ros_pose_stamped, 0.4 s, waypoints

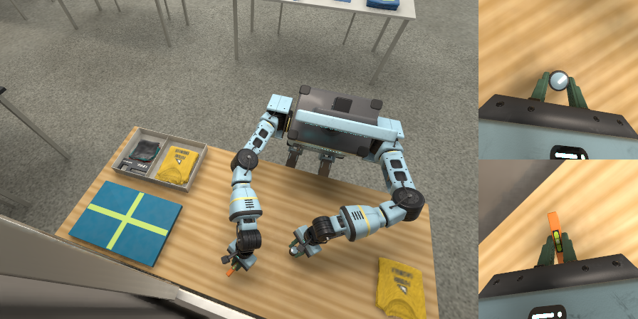R 761 -232 77, 34 -16 -93, -44 -90 -1, 15. L 623 -13 67, 29 -30 -91, -71 -70 0, 35. Base. Camera 901 -150 1136, -51 -19 -84, -32 95 -2
right_pose: {position: {x: 0.7612, y: -0.2319, z: 0.0769}, orientation: {x: 0.956, y: -0.225, z: 0.184, w: 0.038}}
right_gripper: {position: 0.0152}
left_pose: {position: {x: 0.6231, y: -0.0130, z: 0.0670}, orientation: {x: 0.901, y: -0.378, z: 0.195, w: 0.082}}
left_gripper: {position: 0.0347}
base: {forward: 0.0000, left: 0.0000, turn_left: 0.000}

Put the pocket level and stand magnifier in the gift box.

right_pose: {position: {x: 0.7277, y: -0.1947, z: 0.1002}, orientation: {x: 0.982, y: -0.012, z: 0.190, w: -0.006}}
right_gripper: {position: 0.0095}
left_pose: {position: {x: 0.6008, y: 0.0356, z: 0.0895}, orientation: {x: 0.901, y: -0.378, z: 0.195, w: 0.082}}
left_gripper: {position: 0.0291}
base: {forward: 0.0001, left: 0.0001, turn_left: 0.000}
